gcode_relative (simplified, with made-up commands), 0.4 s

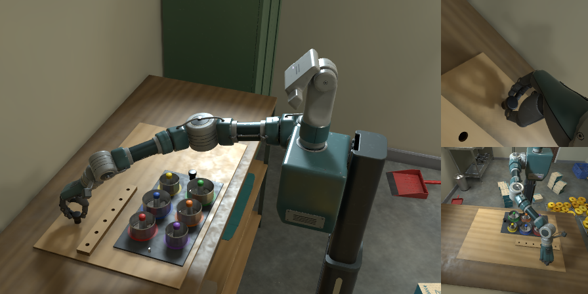R 745 97 42, -1 0 -100, 98 17 -1, 24, tips 15 25 124, 24 64 126, 6 64 125, -10 40 66, -21 39 59. Base. Camera 20 1081 1135, 21 -79 -58, -96 -28 4

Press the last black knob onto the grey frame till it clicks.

G91 G1 X-16.3 Y3.5 Z50.6 A0.0 B0.0 C0.0 S5.4
M100 (thumb) 3.5 35.3 -14.5
M100 (index) -2.9 -15.1 -6.4
M100 (middle) -1.0 -15.6 -8.0
M100 (ring) 0.0 -0.7 -2.9
M100 (little) 0.6 -0.6 -2.3
